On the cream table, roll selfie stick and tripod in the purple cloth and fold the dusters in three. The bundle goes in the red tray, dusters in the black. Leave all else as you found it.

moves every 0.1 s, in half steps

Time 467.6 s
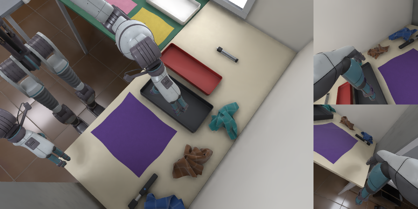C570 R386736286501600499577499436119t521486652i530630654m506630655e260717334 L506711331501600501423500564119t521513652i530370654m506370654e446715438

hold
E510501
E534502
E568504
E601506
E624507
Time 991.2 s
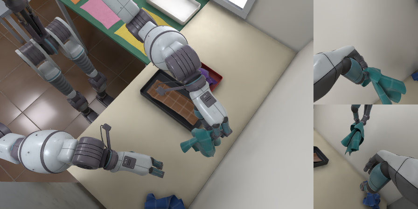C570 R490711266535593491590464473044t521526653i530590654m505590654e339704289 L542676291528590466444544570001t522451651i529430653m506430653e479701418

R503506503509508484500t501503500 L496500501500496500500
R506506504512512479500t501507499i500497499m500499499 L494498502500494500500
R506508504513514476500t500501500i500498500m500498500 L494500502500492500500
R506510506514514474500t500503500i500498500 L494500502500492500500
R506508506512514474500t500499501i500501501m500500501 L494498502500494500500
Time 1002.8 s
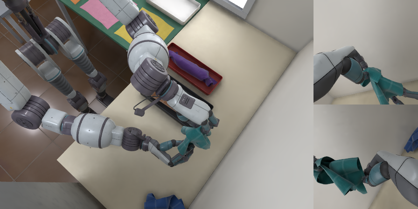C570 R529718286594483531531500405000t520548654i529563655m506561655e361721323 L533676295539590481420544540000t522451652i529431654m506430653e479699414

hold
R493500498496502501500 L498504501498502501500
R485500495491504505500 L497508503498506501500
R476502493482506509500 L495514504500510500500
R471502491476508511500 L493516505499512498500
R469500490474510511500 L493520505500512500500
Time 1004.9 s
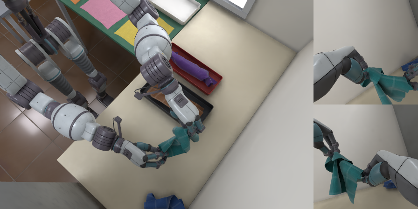C570 R503722279592539505528443422000t519548654i529562655m506561655e344731348 L526694297530589467440545566000t522451652i529431654m506431653e480704438

R471502497475500519500 L493524505501512502500
R473502501475502519500 L491524503500510500500m500504499
R472502499477502519500 L491524503500510500500
R473502503478500516500 L493520505500512500500
R478500499480500516500 L495516504500510500500
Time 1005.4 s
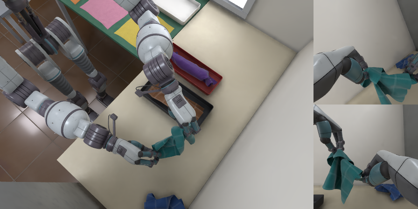C570 R494723278583555493538433436000t519548654i529562655m506561655e339731350 L524700298526590465447544572000t522451652i529431654m506431654e481704443

R485502499485500512500 L494514502500508500500
L496510499
hold
hold
hold
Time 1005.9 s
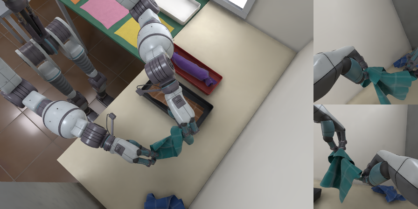C570 R492724278581558489542431441000t519548654i529562655m506561655e337731350 L523702299525590464450544574000t522451652i529431654m506431654e481704445

hold
R498500501
hold
hold
hold
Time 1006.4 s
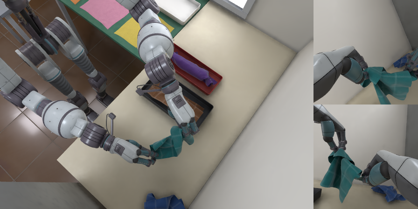C570 R492724278581558489542431441000t519548654i529562655m506561655e337731350 L523702299525590464450544574000t522451652i529431654m506431654e481704445

hold
hold
hold
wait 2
R501506504499500503500 L499506504
R501512508496500506500 L499512509501500502500
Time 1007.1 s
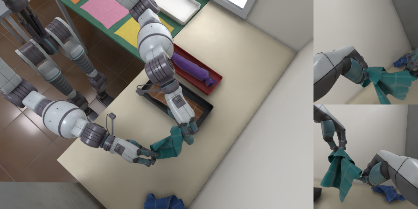C570 R492724278580559489543431441000t519548654i529562655m506561655e337731351 L523703299525590464449544574000t522451652i529431654m506431654e481704445

R499518515494500508500 L498522513
R498520518495500510500 L497526516503500501500
R498524520496500512500 L496532518503500501500
R498524520493500511500 L498530518503500501500
R501522515495500510500 L500530513503500503500
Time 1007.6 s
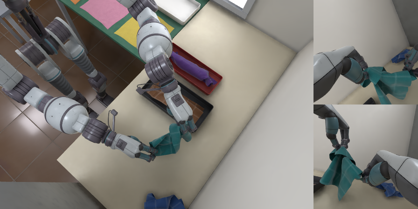C570 R492730282575565486548432444000t519548654i529562655m506561655e337732355 L522709303524591465449542575000t522451652i529431654m506431654e479705450

R501516508496500508500 L503526503
R504510499498500507500 L507522491503500501500
R502510493498500507500 L509522484
R504506488498498505500 L510520480503502501500e507494485
R504504488498498505500 L512520481e510492486
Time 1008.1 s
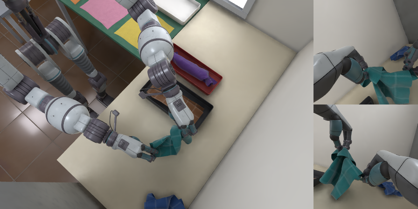C570 R492733281571569485552434446000t519548654i529562655m506561655e339732355 L524716300522592467449539576000t522451652i529431654m506431653e479706448

R505504490 L513518483
R503504490498500505500 L511520483501500502500
R503506490498500505500 L510520481
R503504490498498505500 L512518481503502501500
R503506490499498504500 L512520481
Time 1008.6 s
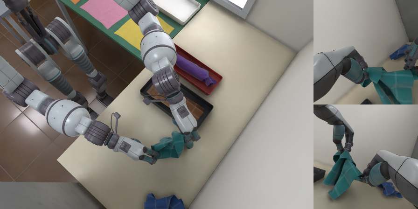C570 R493734279568572484556435448000t519548654i529562655m506561655e340731351 L527721296521593469449538577000t522451652i529431654m506431653e480705444

R504504488499500504500 L512520481
R505504490499500504500 L510520481
R505506490498498505500 L511520483503500501500
R503504490 L512518481
R503504490498500505500 L512518479501502502500
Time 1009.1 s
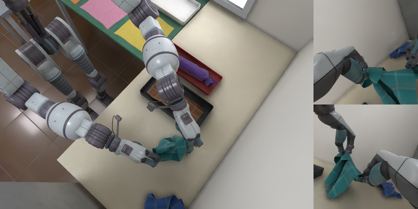C570 R494735276566574484558437449000t519548654i529562655m506561655e341731347 L530725291520593470449536578000t522451652i529431654m506431653e480704439

R503506490 L510522480
R505504490498500505500 L511520483502502499500
R505504490498498505500 L511520483
R505504490 L513518483503500501500
R502506493499498504500 L509518484
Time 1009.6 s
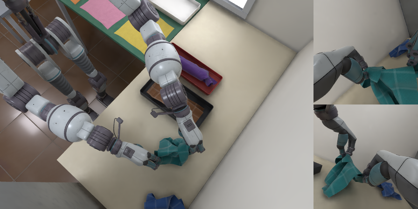C570 R495737274563576483561438450000t519548654i529562655m506561655e342730345 L533731287519594471449534579000t522451652i529431654m506431653e481703434

R502504495 L506510487
R501500497
L502500499
hold
hold
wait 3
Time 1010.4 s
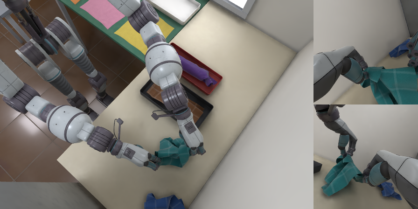C570 R495737273562577483562439451000t519548654i529562655m506561655e342730343 L533732285519594471449534579000t522451652i529431654m506431653e481703432

R502498499 L504498499
R506494498 L507496495
R509490495 L511490490
R511490494 L513488489
R511488494 L515488488
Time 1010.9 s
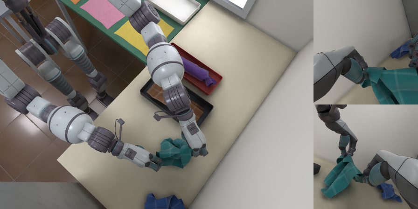C570 R497735272562576483562439451000t519548654i529562655m506561655e344730342 L536730284519594471449534579000t522451652i529431654m506431653e482702430

R511488494 L515488488
R511488494 L514488486
R511488494e508496487 L514486486
R511488494e505494479 L514488486
R511488494e502494476 L514488486
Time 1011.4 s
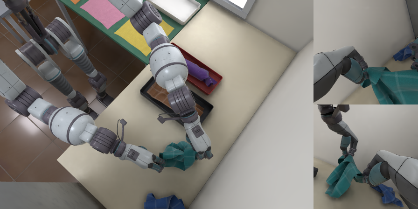C570 R499732271562577483562439451000t519548654i529562655m506561655e346729339 L539727281519594471449534579000t522451652i529431654m506431653e484699427

R509490495e500494477 L513490489
R505494496e496496478 L510494492
Re497498486 L505494496
R502498499
hold
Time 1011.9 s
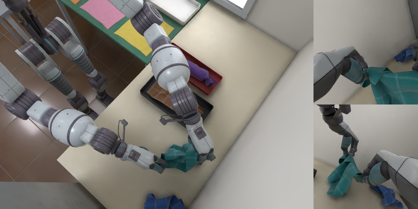C570 R501731270562577483562439451000t519548654i529562655m506561655e346728335 L541726279519594471449534579000t522451652i529431654m506431653e485698425

hold
hold
hold
hold
L499500503
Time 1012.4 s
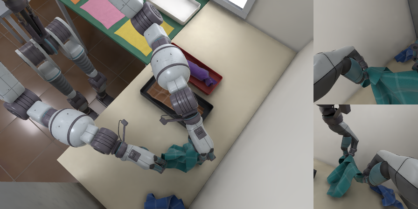C570 R501731270562577483562439451000t519548654i529562655m506561655e346728335 L541726279519594471449535579000t522451652i529431654m506431653e485698425

hold
hold
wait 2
R502502499 L502508499
R504506499 L506518500
R506510500 L508530499503502501500
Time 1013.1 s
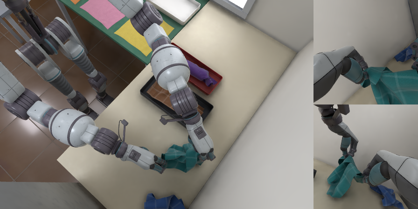C570 R501731270562577483562439451000t519548654i529562655m506561655e347728335 L541727279519594471449535579000t522451652i529431654m506431653e484698425

R508512499 L513536500
R510512499 L513538500503500501500
R510512499 L513542500
R509512501 L511540500501500502500
R509510501 L513538500501500502500
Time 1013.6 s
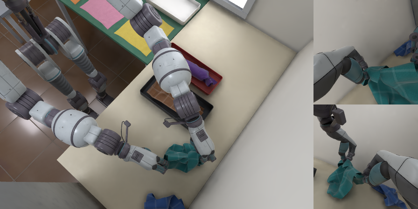C570 R503734270562577483562439451000t519548654i529562655m506561655e349728336 L544737279518595473449532580000t522451652i529431654m506431654e484698423

R506510500 L511532500503500501500t501487496i500510497e502494495
R506508498 L506524498t501488496i500509497
L504512501t501492498i500506498m500502499
Lt500499500i500501499m500498500
Lt499507501i500494500m500494501
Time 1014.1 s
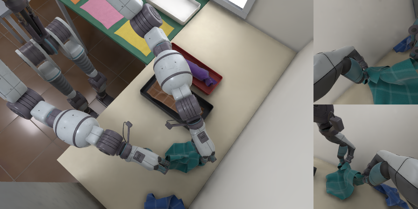C570 R505736270562577483562439451000t519548654i529562655m506561655e350727336 L546742279517595474449531580001t522452652i530431654m506430654e484698422

R500500500 Lt499508501i500493501m500494501
Lt500508501i500494501m500495501
Lt500503500i500498500m500498500
Lt500501500
Lt500501500i500499500m500499500
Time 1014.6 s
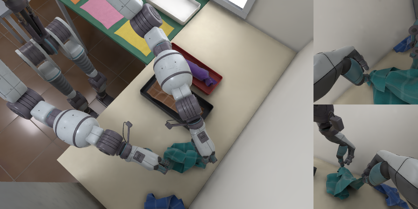C570 R505736270562577483562439451000t519548654i529562655m506561655e350727336 L546742279517595474449531580015t521460653i530424654m506424654e484698422

Lt500503500i500497500m500497500
Lm500498500
hold
Lt500502500i500498500m500498500
Lt500503500i500497500m500497500
hold
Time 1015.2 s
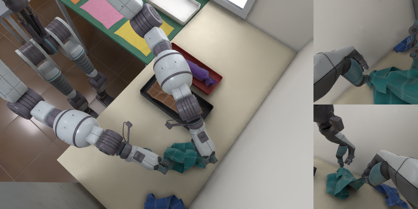C570 R505736270562577483562439451000t519548654i529562655m506561655e350727336 L546742279517595474449531580023t521464653i530420654m506420654e484698422

hold
Lt500502500i500498500m500498500
Lt500503500i500497500m500497500
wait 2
Lt501502500i500499500m500498500
R498498501 L499492503t501502500i500498500m500498500
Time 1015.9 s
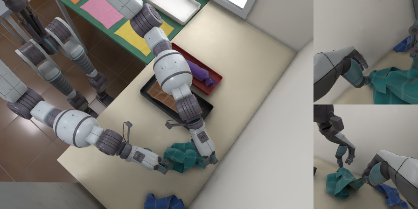C570 R505736270562577483562439451000t519548654i529562655m506561655e350727336 L546742279517595474449531580032t521468653i530416654m506416655e484698422

R496496499 L499484504497498499500
R492492496 L500474511t500502500i500498500m500498500
R490492495 L498470513497496499500t500502500i500498500
R489490493 L499464515497496499500t500503500i500498500m500498500
R492490494 L496462514497496497500
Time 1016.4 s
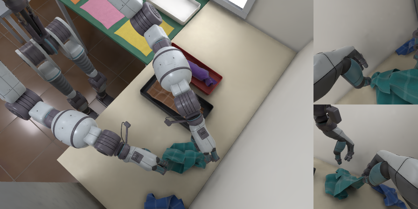C570 R503735269562577483562439451000t519548654i529562655m506561655e348727335 L546736281518594472448533579037t521471653i530413654m506413655e484699425

R491490493 L499462515497496497500t500502500i500498500m500498500
R492490494 L498462513497496497500t500502500m500498500
R489490493 L499464515497496499500i500498500m500498500
R490490495 L495466515497496499500t500502500m500498500
R487486494499500503500 L490472519497496497500i500499500
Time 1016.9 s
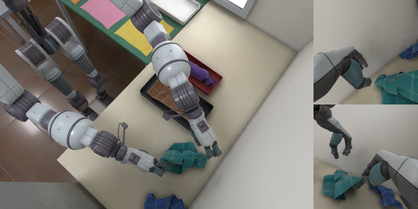C570 R500732267562576483562439451000t519548654i529562655m506561655e346727333 L545726285522593470446537576043t521474653i530410654m505410655e484700430

R485482495499500504500 L483482523496494495500t500502500i500499500
R482474491498498507500 L473496531494492496500
R480472492499496509500 L463506534494492496500i500499500m500499500e470532540
R478468491500496511500 L460510536494492496500
R478470493500498511500 L460508536494494494500t500501500i500499500
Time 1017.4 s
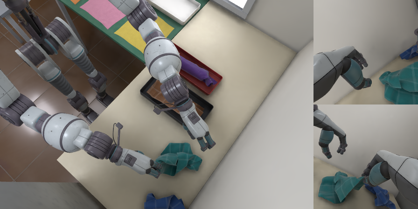C570 R496727266558579483566442452000t519548654i529562655m506561655e342726327 L539725292527591468443542571046t521475653i530409654m505409655e478706438

R480468490500498511500 L458510536494494494500
R480470492500496511500 L458510536494492494500i500499500m500499500
R480468492500496511500 L460510536494492496500
R478472493500496511500 L460510536494492496500t500501500i500499500
R480470492500496511500 L460510536494492496500
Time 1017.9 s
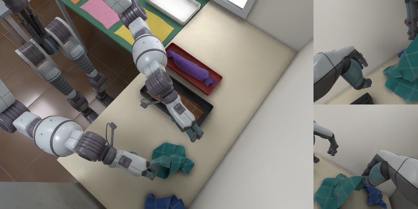C570 R490719264551584484572448454000t519549653i529562655m506561655e340722319 L529727301533588464441548565048t521476653i530408654m505408655e465715448

R480470490500496511500 L460510536494492494500
R483474493499498509500 L466508529496494495500
R487484494498498507500 L476508521499496496500e471512521
R495492498 L489502510499498498500e489504510
R499496498501500502500 Le496502506
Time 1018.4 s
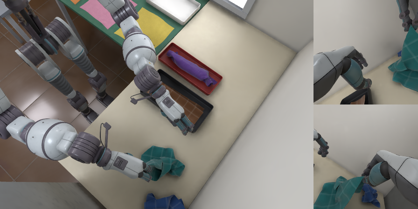C570 R486713262546588484576452457000t519549653i529562655m506561655e338719312 L521728308538585463440553560049t521477653i530407654m505407655e455720454

hold
hold
hold
hold
hold
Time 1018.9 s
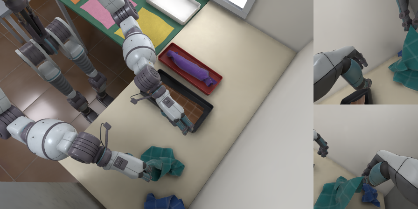C570 R486713262545588484577453456000t519549653i529562655m506561655e338719312 L521728308538585463440553560049t521477653i530407654m505407655e455720454

hold
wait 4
R503494501 L495502504498498501500
R504486505 L490504508
R508476510 L481508513496496501500
R511472513 L476508517494496500500
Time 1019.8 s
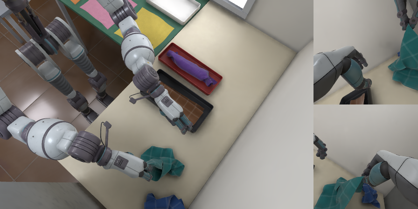C570 R487711263545588484577453456000t519549653i529562655m506561655e340719312 L519729310538584462439554558049t521477653i530407654m505407655e453722455

R514470514 L472512518494496500500
R512470515 L474510518494496500500e466512516
R512468515 L474510518494494502500e466512516
R512468515 L474510518494494502500e463512515
R514468514 L474510518496496501500e459512515
